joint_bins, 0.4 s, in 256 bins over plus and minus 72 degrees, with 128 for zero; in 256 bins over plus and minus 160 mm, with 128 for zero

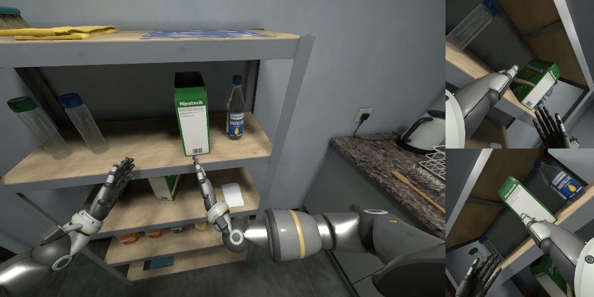R joints 39 37 -87 115 102 51 16, 433 57 1174, 30 94 14, 90 -33 30, 25, tips 47 87 62, 23 121 81, 4 129 86, -15 121 82, -33 104 71. L joints 3 66 -37 117 50 28 83, 435 165 1188, 19 -98 8, -95 -20 -25, 25, tips 47 -87 62, 22 -121 81, 4 -129 86, -15 -122 81, -34 -103 71. Torso joints 412. Camera 125 -14 1528, 77 -12 -62, -16 -99 0

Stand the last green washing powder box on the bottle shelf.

117 102 130 114 142 138 104 79 128 128 128 128 128 128 128 128 128 128 128 128 128 128 128 128 140 115 106 111 157 156 78 128 128 128 128 128 128 128 128 128 128 128 127 128 128 128 128
